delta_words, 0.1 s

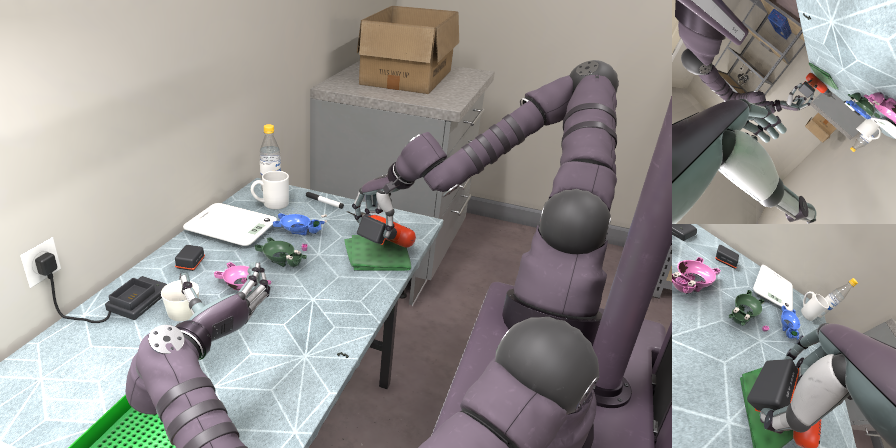R 108 701 1217, 0 100 1, -74 0 67, 40, tips 15 5 140, 15 80 141, 6 38 65, -9 37 57, -23 36 52. L -197 598 845, -24 -16 96, -96 -13 -26, 102, tips 15 17 139, 21 -100 141, 4 -100 140, -12 -101 136, -28 -103 121. Camera 1505, 1 50 87, 100 -2 0

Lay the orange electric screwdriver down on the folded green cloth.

R left 13 down 30 near 16 tipaway 0 close 15t502539492i503460488m500499500r500499500l500500500 L right 0 tipaway 0 close 1t500499500m500500500r500500500l500501500
